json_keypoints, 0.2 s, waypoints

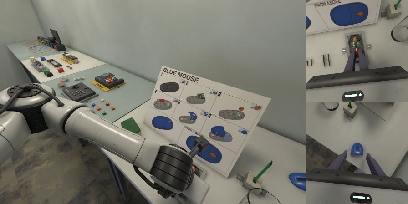R 369 -526 896, 9 33 -94, 97 -24 1, 74. L 353 -93 870, 31 -27 -91, -65 -76 0, 13. Base. Camera 157 3 1329, 81 3 -59, 3 -100 0
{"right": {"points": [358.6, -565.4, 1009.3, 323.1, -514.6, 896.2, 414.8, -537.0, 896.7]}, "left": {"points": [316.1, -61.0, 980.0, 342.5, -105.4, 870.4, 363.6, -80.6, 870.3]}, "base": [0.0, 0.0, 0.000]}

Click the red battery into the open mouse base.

{"right": {"points": [359.2, -565.8, 1008.7, 323.5, -514.9, 895.7, 415.2, -537.2, 896.1]}, "left": {"points": [316.9, -61.5, 969.6, 346.6, -100.7, 859.7, 359.6, -85.4, 859.6]}}
